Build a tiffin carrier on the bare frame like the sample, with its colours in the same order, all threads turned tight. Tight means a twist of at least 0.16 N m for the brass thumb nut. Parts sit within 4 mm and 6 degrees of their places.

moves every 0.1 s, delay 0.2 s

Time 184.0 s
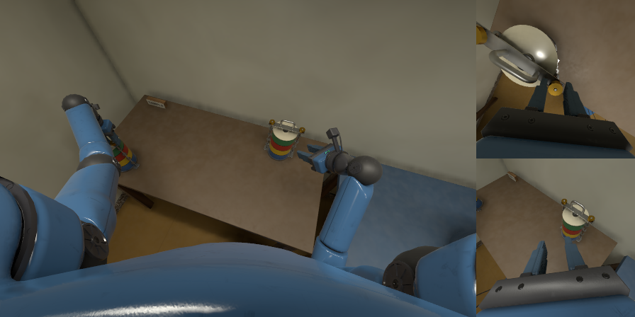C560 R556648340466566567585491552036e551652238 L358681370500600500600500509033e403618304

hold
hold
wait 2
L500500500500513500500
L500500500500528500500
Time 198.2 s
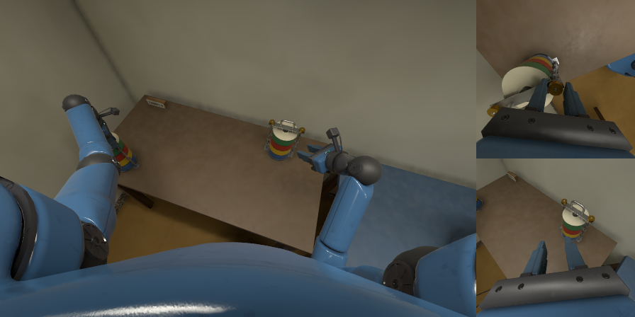C560 R556648340466566567585491552036e551652238 L358681370500600500563500423033e403617305

L500500499500451500500
L500500500500458500500
L500499500500468500500
L501499500500482500500
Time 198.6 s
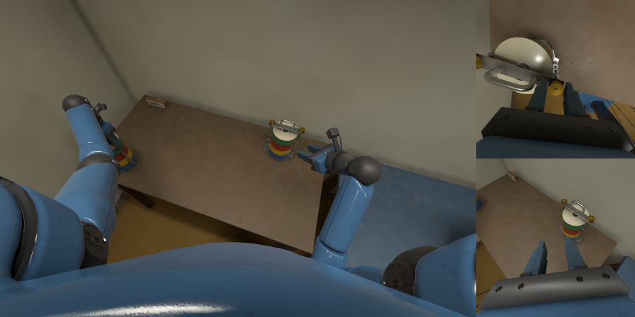C560 R556648340466566567585491552036e551652238 L358681370500600500599500486033e403617304

hold
L500500500
L500500500500500500467
hold
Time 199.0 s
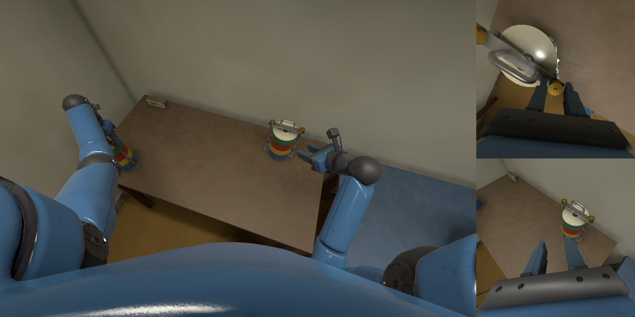C560 R556648340466566567585491552036e551652238 L358681370500600500600500509033e403617305

hold
hold
hold
hold
hold
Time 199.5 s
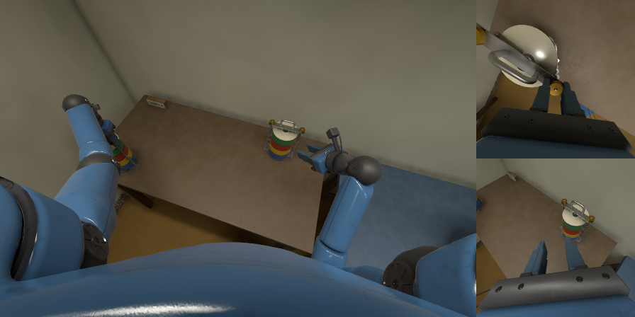C560 R556648340466566567585491552036e551652238 L358681370500600500600500509025e403617305

hold
L500500500500513500500
L500500500500528500500
L500500500500539500500
L500500500500547500500
L500500500501551500500
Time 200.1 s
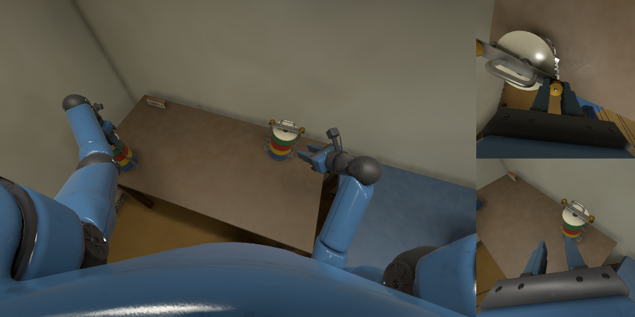C560 R556648340466566567585491552036e551652238 L358681370500600500599500488024e403617305

L500500500501551500500
L500500500500551500500
L500500500500551500500
L500500500500551500500
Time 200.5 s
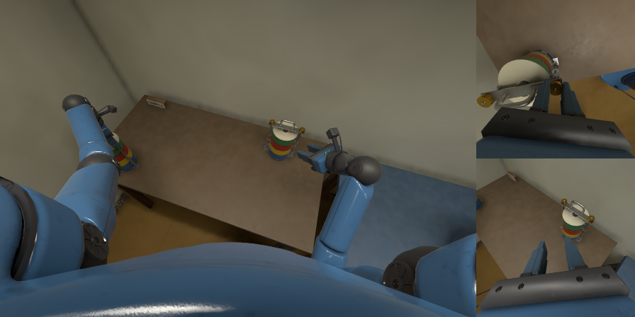C560 R556648340466566567585491552036e551652238 L358681370500600500565500424024e403617304

L500500500500552500500
L500500500500551500500
L500500500500551500500
L500500500500552500500
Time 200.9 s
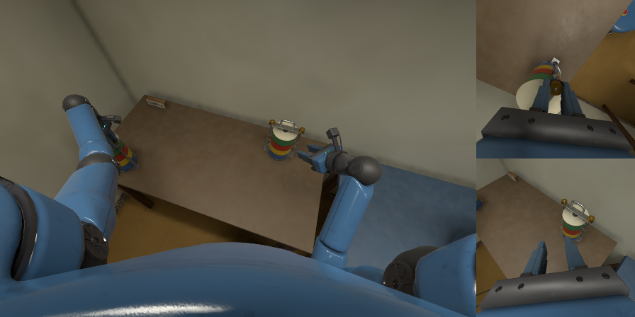C560 R556648340466566567585491552036e551652238 L358681370500600500492500400024e403617305

L500500500501551500500
L500500500501551500500
L500500500500551500500
L500500500500551500500
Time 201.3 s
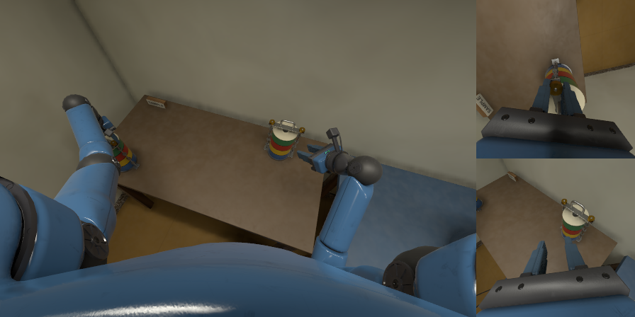C560 R556648340466566567585491552036e551652238 L358681370500600500424500435024e403617305

L500500500500550500500
L500500500500543500500
L500500500500533500500
L500500500500518500500
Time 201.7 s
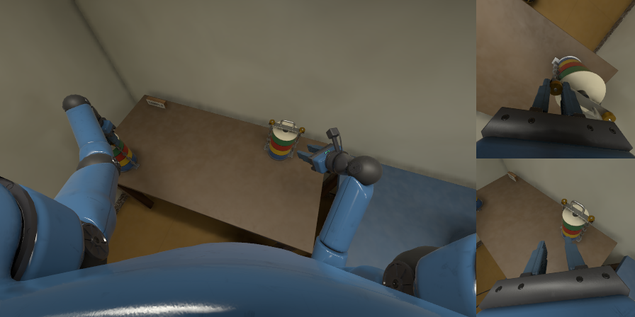C560 R556648340466566567585491552036e551652238 L358681370500600500400500507024e403617305

hold
L500500500500501500500
hold
hold
